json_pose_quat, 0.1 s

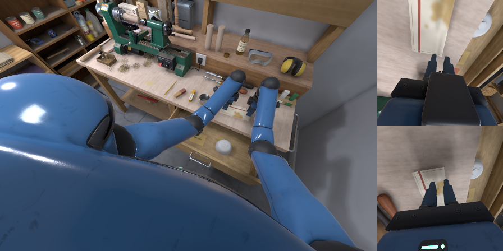R 656 -103 256, 0 0 -100, -99 -11 0, 20. L 633 45 257, 0 1 -100, -99 -12 0, 20. Base. Camera 89 30 902, 43 22 -88, 46 -89 0
{"right": {"position": [0.656, -0.103, 0.256], "rotation": [0.000, 0.746, -0.666, -0.001], "gripper": 0.020}, "left": {"position": [0.633, 0.045, 0.257], "rotation": [0.003, -0.747, 0.665, 0.001], "gripper": 0.020}, "base": [0.000, 0.000, 0.000]}

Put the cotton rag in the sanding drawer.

{"right": {"position": [0.655, -0.103, 0.256]}, "left": {"position": [0.637, 0.048, 0.256], "rotation": [0.001, -0.748, 0.664, -0.002]}}
